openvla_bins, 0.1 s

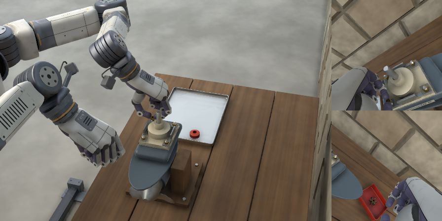R -138 109 1033, 3 79 62, 96 16 -25, 5, tips 17 33 107, 18 61 108, 6 44 74, -10 40 66, -21 39 59. L -31 21 1255, 2 78 62, -99 -6 11, 0, tips 18 -35 106, 19 -55 108, 7 -45 63, -10 -42 56, -22 -42 51. Base. Camera 1012, -3 -78 -62

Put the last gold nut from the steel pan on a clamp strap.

128 128 128 128 128 128 14 128 128 128 128 128 128 128 128 128 128 128 128 128 128 128 128 128 128 128 128 128 1 128 128 128 128 128 128 128 128 128 128 128 128 128 128 128 128 128 128
